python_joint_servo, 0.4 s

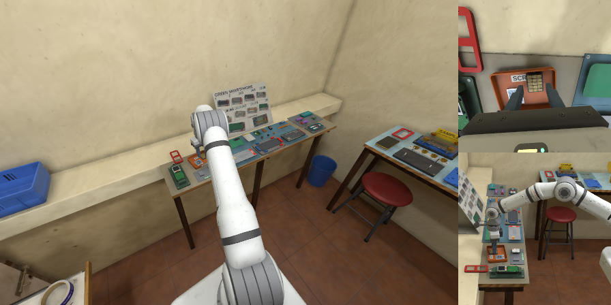R joints 17 59 63 0 59 -21, 725 -205 34, -1 0 -100, 7 -100 0, 46. Torso joints 484. Camera -5 103 712, 63 -42 -65, -55 -83 0
arm.servo_j([0.298, 1.024, 1.094, -0.002, 1.033, -0.365])
arm.gripper.move(0.046)
torso.move(0.484)

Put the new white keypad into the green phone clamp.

arm.servo_j([0.325, 0.812, 1.463, -0.003, 0.873, -0.307])
